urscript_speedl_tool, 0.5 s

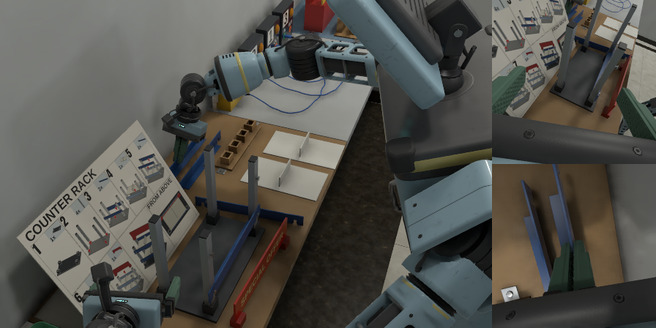R -196 930 1200, -24 94 -23, -92 -15 37, 3. L -183 722 588, 7 40 91, 100 1 -8, 110. Base. Camera 986, 0 62 78, 100 1 0

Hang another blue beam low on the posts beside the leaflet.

speedl(in_tool([0.072, -0.027, -0.202, 0.02, 0.01, 0.01]), a=5) # right
rq_move(255) # right
speedl(in_tool([0.000, 0.000, 0.000, 0.00, 0.00, 0.00]), a=5) # left
rq_move(0) # left
set_base([0.000, 0.000, 0.000])
